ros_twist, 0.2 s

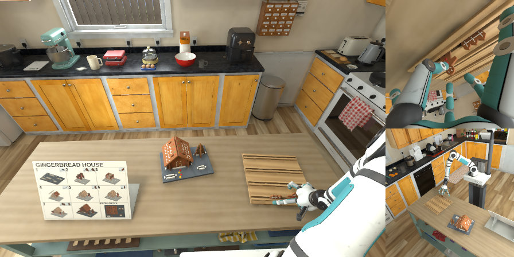R 440 -336 944, 52 -4 -85, 85 -8 53, 52, tips 0 -18 147, 112 -36 129, 25 34 146, -25 34 146, -117 -38 124. Base. Camera 24 182 1795, 73 -2 -68, -3 -100 0

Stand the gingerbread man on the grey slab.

twist: {linear: {x: 0.000, y: 0.000, z: 0.000}, angular: {x: 0.00, y: 0.00, z: 0.00}}
gripper: {position: 0.048}
thumb: {thumb_x: 0.000, thumb_y: 0.022, thumb_z: -0.001}
index: {index_x: 0.000, index_y: 0.000, index_z: 0.000}
middle: {middle_x: 0.000, middle_y: 0.000, middle_z: 0.000}
ring: {ring_x: 0.000, ring_y: 0.000, ring_z: 0.000}
little: {little_x: 0.000, little_y: 0.000, little_z: 0.000}
cmd_vel: {linear: {x: 0.000, y: 0.000}, angular: {z: 0.00}}
